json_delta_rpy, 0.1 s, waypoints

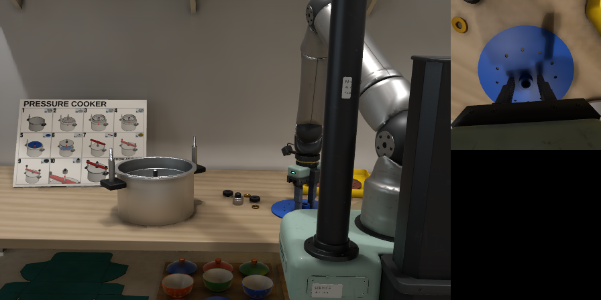R 517 102 18, 0 0 -100, 65 -76 0, 44. Base. Camera -830 323 498, 97 1 -23, 1 -100 2

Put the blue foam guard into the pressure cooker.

{"arm": {"position": {"x": 0.0, "y": -0.1, "z": 0.2}, "rotation": {"roll": 0.0, "pitch": 0.0, "yaw": 0.5}, "grip": 0.37}, "base": {"forward": -0.4, "left": 0.0, "turn_left": 0.0}}
